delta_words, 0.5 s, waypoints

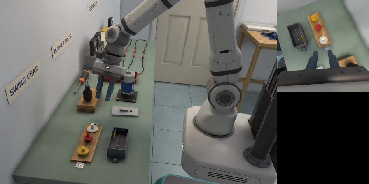R -94 473 750, -18 88 -43, -93 -1 37, 30. Camera 589, 4 51 86, 100 -7 0

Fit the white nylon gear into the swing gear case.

R left 20 down 36 near 44
